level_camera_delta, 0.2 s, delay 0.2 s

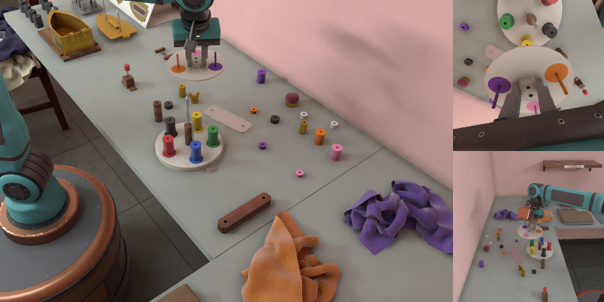R -61 581 948, -2 97 24, -99 1 -13, 26. Base. Camera 817, 2 69 73, 100 -3 0

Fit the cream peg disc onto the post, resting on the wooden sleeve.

R490510415500442501474 B500500500
